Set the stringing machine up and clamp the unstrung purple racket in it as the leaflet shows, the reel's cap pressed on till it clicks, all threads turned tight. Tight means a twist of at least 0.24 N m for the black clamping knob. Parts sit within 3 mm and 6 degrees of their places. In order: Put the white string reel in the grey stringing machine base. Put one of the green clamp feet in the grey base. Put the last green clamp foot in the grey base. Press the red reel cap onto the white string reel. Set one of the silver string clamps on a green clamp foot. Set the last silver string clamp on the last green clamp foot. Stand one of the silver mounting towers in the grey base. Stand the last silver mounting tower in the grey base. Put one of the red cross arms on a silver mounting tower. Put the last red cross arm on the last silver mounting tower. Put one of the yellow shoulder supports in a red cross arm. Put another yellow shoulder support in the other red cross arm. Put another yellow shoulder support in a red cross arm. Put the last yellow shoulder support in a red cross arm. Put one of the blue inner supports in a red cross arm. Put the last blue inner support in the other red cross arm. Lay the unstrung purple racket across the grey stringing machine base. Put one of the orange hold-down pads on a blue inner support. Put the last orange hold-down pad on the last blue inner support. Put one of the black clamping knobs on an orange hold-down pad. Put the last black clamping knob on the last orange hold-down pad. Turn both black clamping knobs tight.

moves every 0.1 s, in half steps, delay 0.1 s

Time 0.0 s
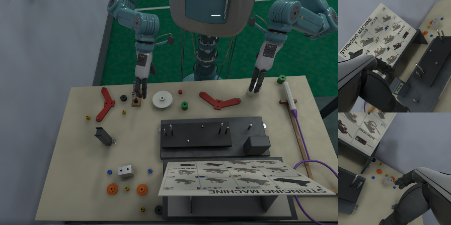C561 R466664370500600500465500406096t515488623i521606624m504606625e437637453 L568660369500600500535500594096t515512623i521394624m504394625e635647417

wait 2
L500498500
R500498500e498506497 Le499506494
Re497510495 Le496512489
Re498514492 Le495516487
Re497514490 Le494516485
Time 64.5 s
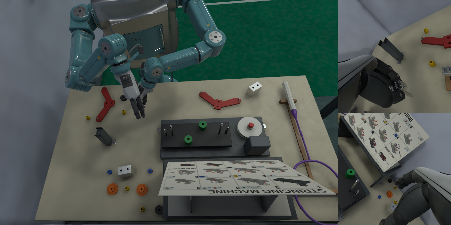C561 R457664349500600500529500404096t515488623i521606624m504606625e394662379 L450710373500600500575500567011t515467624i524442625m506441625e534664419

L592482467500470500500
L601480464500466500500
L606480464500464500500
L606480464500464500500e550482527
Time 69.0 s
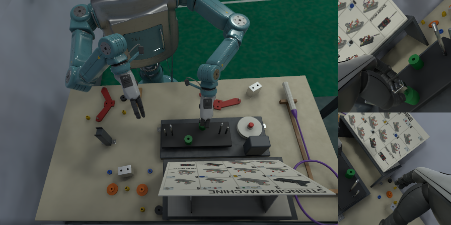C561 R457664349500600500529500404096t515488623i521606624m504606625e394662379 L521708349498600499499501600019t514471624i523437625m507436625e560661436

hold
Lt500501500i501499500
hold
hold
L500466500500502500500t500504500i500496500m500497500
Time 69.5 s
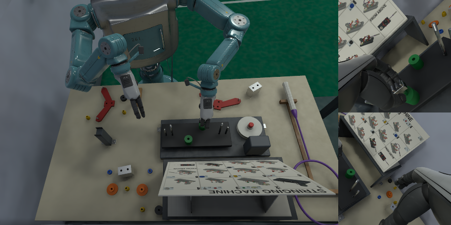C561 R457664349500600500529500404096t515488623i521606624m504606625e394662379 L521708349498600499499501600023t515472624i524435625m507434625e560661436

L493436504500508500500
L470440517500522500500
L444468531500534500500
L430494539500538500500e503494501
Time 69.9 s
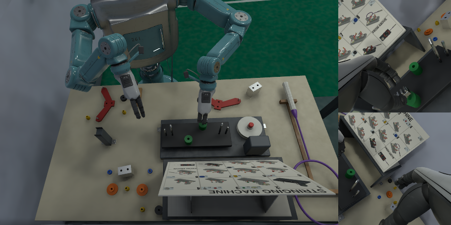C561 R457664350500600500529500404096t515488623i521606624m504606625e394662379 L517698351498600499510501600030t515476624i524431625m507431626e561657436

L425508542500538500500
L423514543500540500500
L423514543500540500500
L423514543500540500500
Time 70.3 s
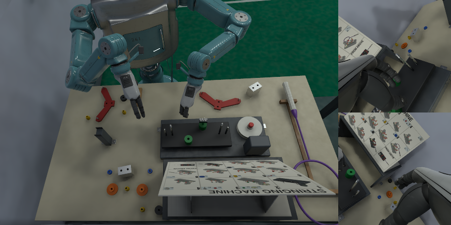C561 R457664349500600500529500404096t515488623i521606624m504606625e394662379 L501699360499600499538501593030t515476624i524431625m507431626e561657436

L423514543500540500500
L423514543501538502500
L423516543501538502500
L425516542500540500500
